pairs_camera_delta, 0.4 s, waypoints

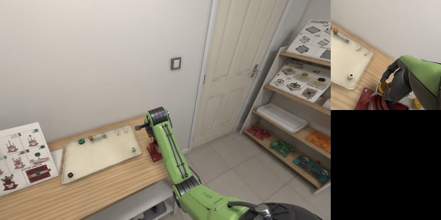R -80 120 720, 0 78 62, -33 -59 74, 6, tips 5 32 124, 25 61 125, 7 45 70, -10 42 62. Base. Camera 1581, 0 -80 -61

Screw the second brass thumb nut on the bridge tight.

position x=+0 y=+0 z=+0 rotation rx=+0.0 ry=+0.1 rz=+0.0 grip=-6 thumb thumb_x=+11 thumb_y=+9 thumb_z=-3 index index_x=-6 index_y=-7 index_z=-3 middle middle_x=+0 middle_y=+0 middle_z=-1 ring ring_x=+0 ring_y=+0 ring_z=+0 | base forward=+0 left=+0 turn_left=+0.0
